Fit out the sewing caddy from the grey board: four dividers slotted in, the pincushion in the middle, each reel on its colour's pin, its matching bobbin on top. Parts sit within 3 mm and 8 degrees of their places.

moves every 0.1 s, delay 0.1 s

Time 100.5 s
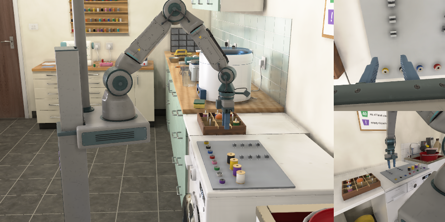C515 R568630659500600500504500400044e511506676

R497500443e506503470
R497500443
R498500444
R498501445
R498506448
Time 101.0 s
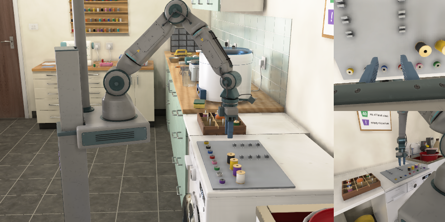C515 R566631630500600500503500400044e514507660

R498512454
R499516469
R500516484
R500511495
hold
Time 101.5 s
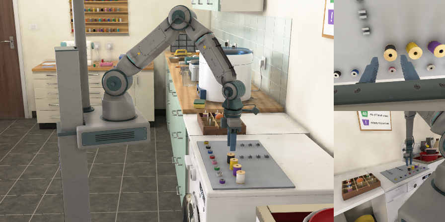C515 R566636610500600500503500400044e518513648

R501500500500500500500
hold
hold
R500508500
R500517500
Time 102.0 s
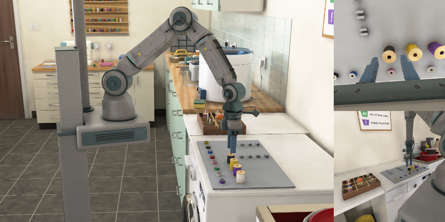C515 R566638610500600500503500400044e519514647

R500521500
R500518500
R499510500
hold
hold
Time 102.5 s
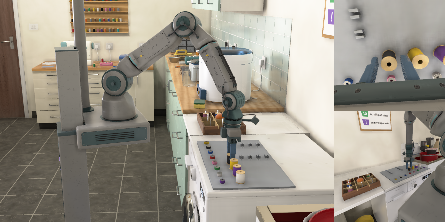C515 R566646610500600500503500400044e522519645

hold
R500500500500500500460
R500500500500500500460
R500500500500500500460
R500500500500500500490
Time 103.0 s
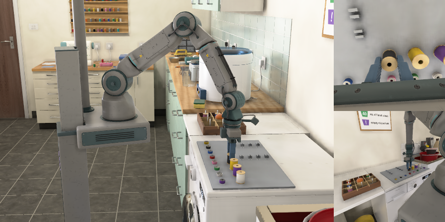C515 R566646610500600500503500400030e522518645

R500500500500500500490
R500500500500500500490
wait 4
R500488500
R500475501
R499462506
R499457513e480475520
R498462529e480475527
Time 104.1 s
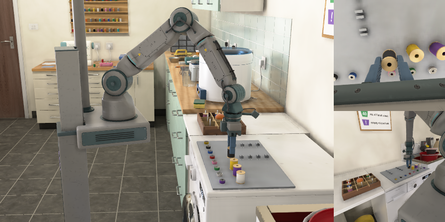C515 R566637611500600500503500400030e518513647

R496473543e481478530
R495486553e485484530
R495495556e488489530
R496500558
R496500558
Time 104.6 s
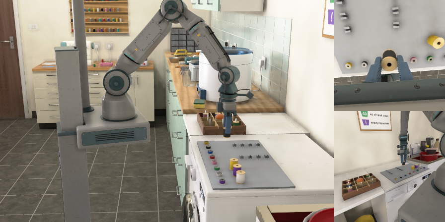C515 R564625632500600500503500400030e509503662

R495500558
R495500558
R496500558
R496501558
R495500558
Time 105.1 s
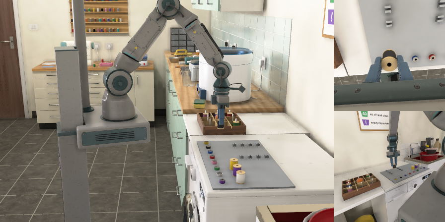C515 R562625663500600500503500400030e504500677

R495500558
R495500558
R496500558
R496500557e491505529
R496500557e491507530
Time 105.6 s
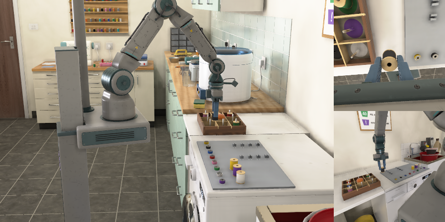C515 R559625693500600500503500400030e499501691

R496500558
R496501558
R496502555
R496503551
R497506539
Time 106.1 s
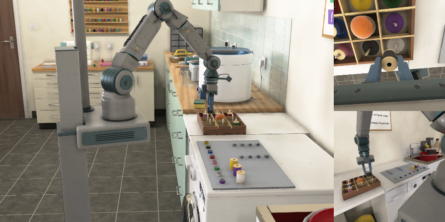C515 R557625723500600500503500400030e495505706

R498509525
R499507511
R500503504
hold
hold
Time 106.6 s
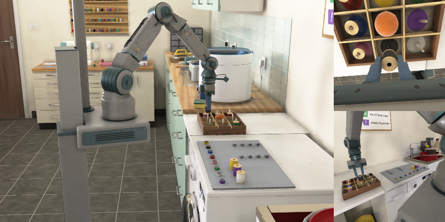C515 R556628735500600500503500400030e495509712

R500503499
R500507499
R499511500
R500513500
R500519500
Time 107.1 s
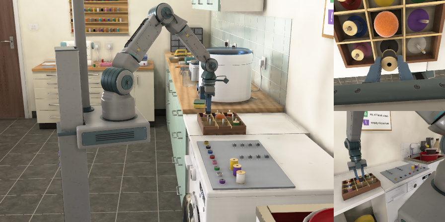C515 R556631735500600500503500400030e496511712

R500525500
R500526500
R500522499
R500516499
R500511500
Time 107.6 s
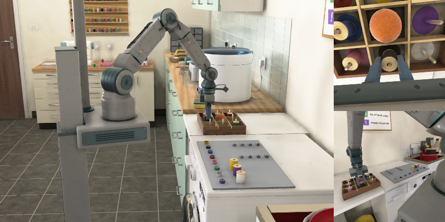C515 R556642735499600500503500400030e501517715

R500506500
hold
hold
R500502500500500500510
hold
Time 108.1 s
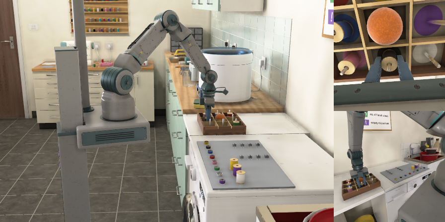C515 R556645735500600500503500400030e503518716

hold
hold
hold
hold
R500489500
R500478499
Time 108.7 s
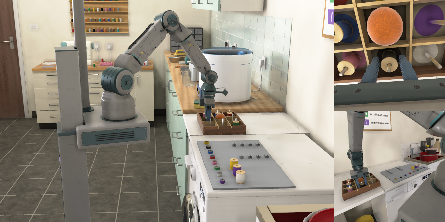C515 R556646735500600500503500400040e503518716

R500466493
R501463484
R503474468
R503489453500500500504e501486478
R504498445
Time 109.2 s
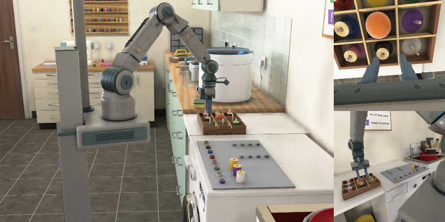C515 R556631726500600501503501400041e498508706

R504500445
R504500445
R504500445
R504499445
R503500445
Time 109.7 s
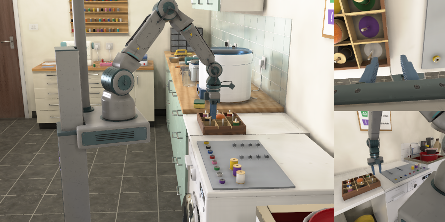C515 R558631700500600501504501400044e501504695

R504500445
R504500446
R504500446
R504500445
R504499445
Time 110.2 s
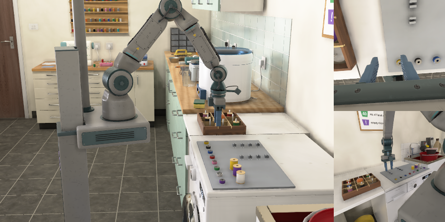C515 R560631671500600501504501400044e506502680

R504500445
R504500446e509505476
R504500446
R504499446
R504499445
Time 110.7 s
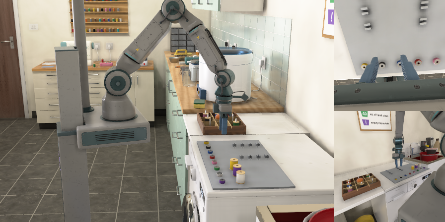C515 R563631643500600501504501400044e510504666

R505500444
R505500445
R504500446
R504502447
R504507451
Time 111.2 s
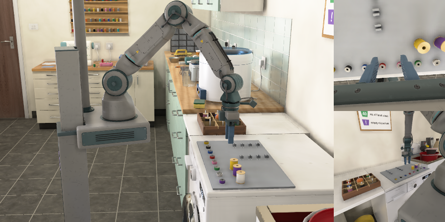C515 R565630614500600501504501400044e514509650

R503512457
R502515471
R501516485
R501511496
hold
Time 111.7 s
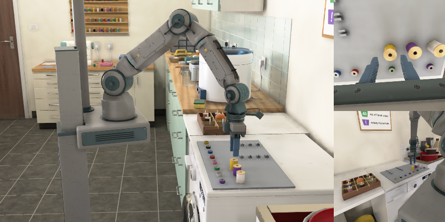C515 R566636596500600501503501400044e519516638

hold
hold
R500509500
R500517500
R499521500
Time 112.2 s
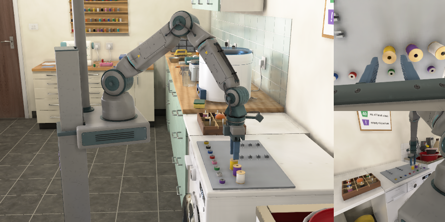C515 R566640596501600500503500400044e519518638

R500517500
R499511500
hold
hold
R500500500500500500460
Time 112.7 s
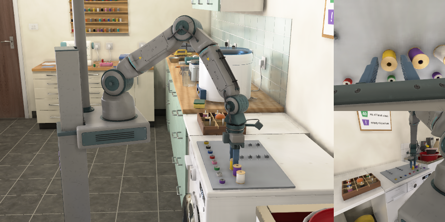C515 R566646596501600501503501400044e522522636

R501500500500500500460
R500500500500500500460
R500500500500500500490
R500499500500500500490
R500499500500500500490
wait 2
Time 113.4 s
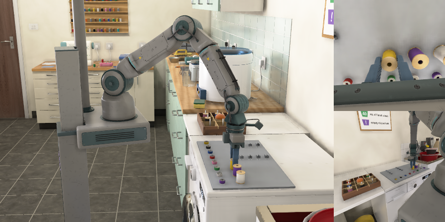C515 R566646596501600501503501400030e522522636

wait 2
R500490500
R500478501
R500463505
R501457511e486476520
R504460524
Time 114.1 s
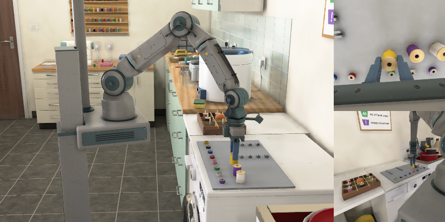C515 R566635597501600500503500400030e517514640

R506471538
R507484548
R508494553
R509500555
R509500556
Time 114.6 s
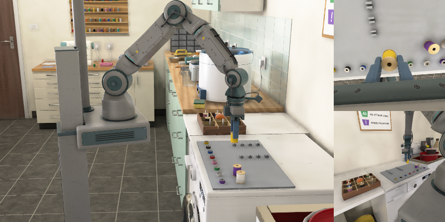C515 R569624616501600500504500400030e514507653

R509500556
R508500555
R508501555
R509500555
R509500555
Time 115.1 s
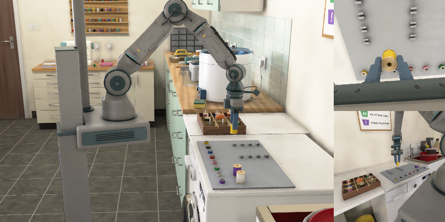C515 R574625644500600500503500400030e513506667

R509500555
R509500555
R509500555
R509500555e499508531
R509500555e499510531
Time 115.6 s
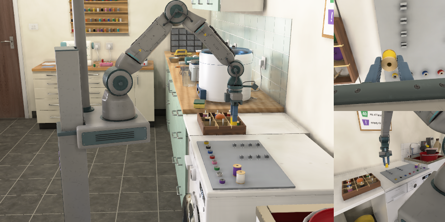C515 R578625673500600500504500400030e512508681

R509500556
R509500555
R508500555
R508500555
R509500555
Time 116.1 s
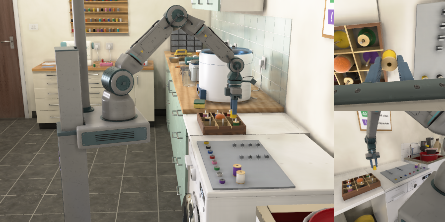C515 R583625702500600500503500400030e512513696

R509501555
R508502553
R507504548
R506507536
R504509523
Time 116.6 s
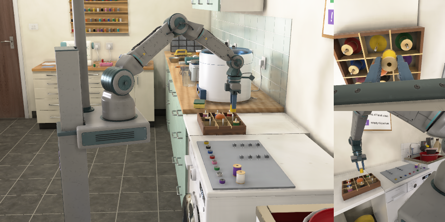C515 R587626732500600500503500400030e513525710

R502506511
hold
R500500500
hold
hold
hold
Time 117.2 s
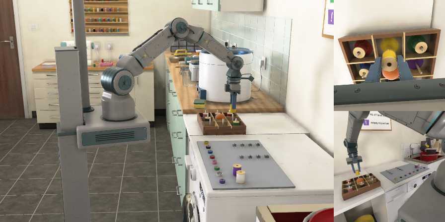C515 R588628736500600501503501400030e514527711

R500503500
R500507500
R500511500
R500514499
R500519500
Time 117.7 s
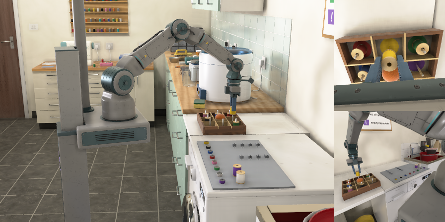C515 R588632736500600501503501400030e515528711

R500524500
R500526500
R500523500
R500517499
R501511499
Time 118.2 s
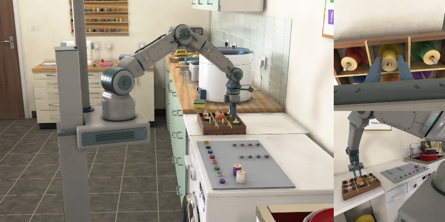C515 R588643736500600501503501400030e518534713

hold
R500501500
hold
hold
R500501500500500500510
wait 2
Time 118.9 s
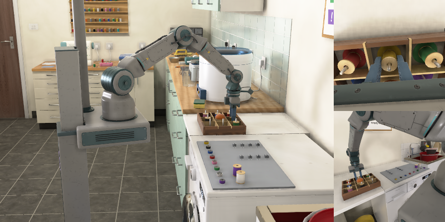C515 R588645736500600501503501400032e519536713

hold
hold
hold
R500489500
R500477498
R499466492
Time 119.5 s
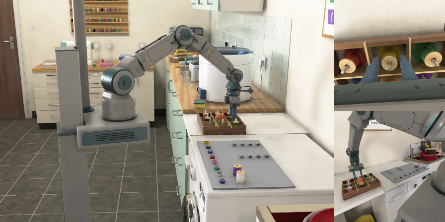C515 R588641736500600501503501400040e518533712

R497464482
R495474465e491474485
R493489451500500501504
R492499444
R492500443
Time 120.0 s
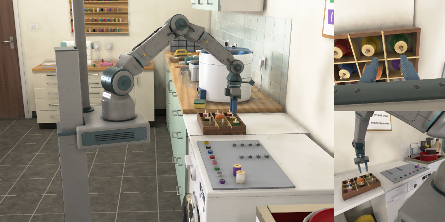C515 R586631720500600501504501400044e514523706

R492499444
R492499445
R492500444
R492500444
R492500444
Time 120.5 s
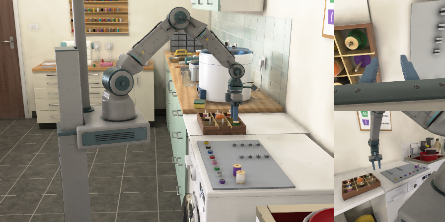C515 R582631691500600501504501400044e515515692

R492500444
R492500444
R492499444
R492500445
R492500444
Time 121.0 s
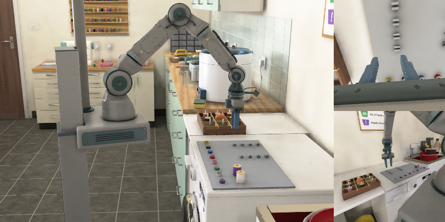C515 R578630662500600501504501400044e516510676

R492500444
R492499444e502499474
R492499444
R493500445
R493500444
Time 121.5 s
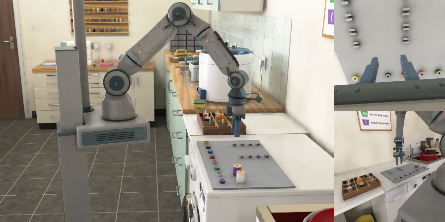C515 R573630630500600501504501400044e517510658

R492500444
R492500445
R492500445
R493500445
R492502446
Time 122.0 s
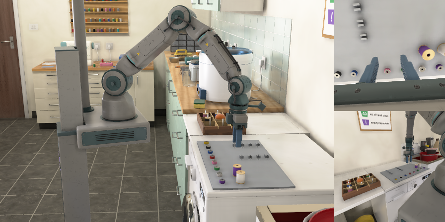C515 R570630604500600501504501400044e517513645

R493506449
R494511455
R496516470
R498517485
R499511495
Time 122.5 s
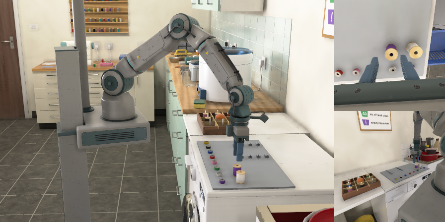C515 R567637582500600501504501400044e519521630

hold
hold
hold
R501509500
R500517500
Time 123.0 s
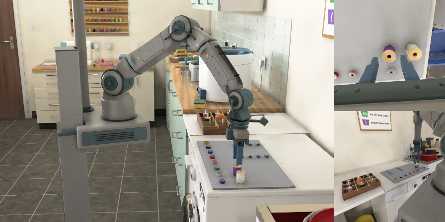C515 R567638581500600500504500400044e519522629

R500521500
R500517500
R500510500
hold
R500500501
